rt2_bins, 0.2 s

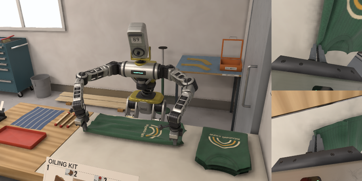R 516 -262 838, -24 0 -97, -97 -1 24, 4. L 509 358 839, -23 0 -97, -97 -1 23, 5. Base. Camera 1726 554 1729, -86 -31 -40, -32 95 -4

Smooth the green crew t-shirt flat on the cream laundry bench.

0 133 128 125 128 128 128 252 133 128 125 129 130 128 240 128 128 128
